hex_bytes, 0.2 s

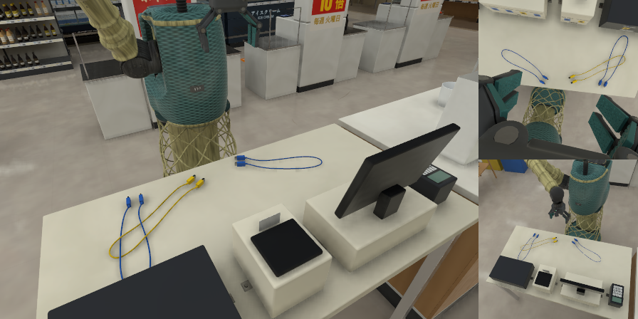R -28 179 734, 0 100 0, -95 0 -31, 112. Base. Camera 1444, -1 58 81, 100 3 0

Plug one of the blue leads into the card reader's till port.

8047FF8028008008000016D97F68E8
